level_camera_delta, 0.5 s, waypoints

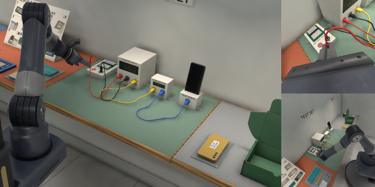R -214 818 1652, 71 60 38, 46 1 -89, 11. Base. Camera 910, 4 51 86, 100 -7 0

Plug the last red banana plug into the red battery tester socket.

R506505524500499499489 B500500500
